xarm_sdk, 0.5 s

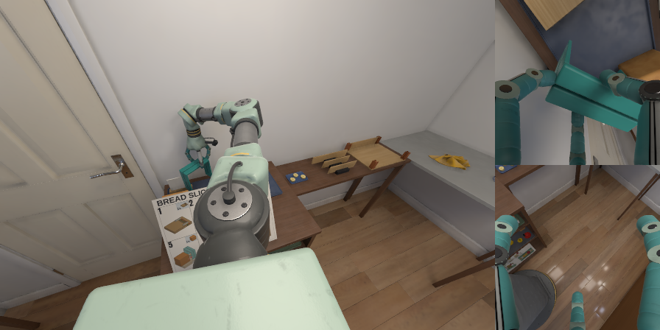R 434 -61 410, 48 56 -67, 54 -80 -28, 142, tips 0 -82 147, 71 41 147, -71 41 147. L -80 757 192, 0 -1 -100, 19 -98 1, 59, tips 0 38 146, 32 -18 146, -33 -19 146. Base. Head 80 40. Camera 38 87 709, 13 75 -65, 98 -17 0
right.set_servo_cartesian([433.5, -60.7, 409.6, -157.0, -43.4, 17.8])
right.set_gripper_position(850)
right.move_thumb(0.0, -81.8, 146.7)
right.move_index(70.7, 40.8, 146.7)
right.move_middle(-70.7, 40.8, 146.7)
left.set_servo_cartesian([-80.4, 757.3, 192.0, 179.4, 0.2, 11.2])
left.set_gripper_position(354)
left.move_thumb(0.0, 37.9, 145.9)
left.move_index(31.6, -17.9, 145.6)
left.move_middle(-33.5, -19.0, 145.8)
base.move(0.0, 0.0, 0.0)
head.move(79.9, 40.2)

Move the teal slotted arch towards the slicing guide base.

right.set_servo_cartesian([433.7, -60.8, 409.5, -157.0, -43.5, 17.7])
left.set_servo_cartesian([-62.9, 745.4, 193.5, 178.9, 0.5, 33.4])
left.set_gripper_position(264)
left.move_thumb(0.0, 19.2, 140.4)
left.move_index(11.5, -5.2, 137.7)
left.move_middle(-11.3, -3.3, 136.9)
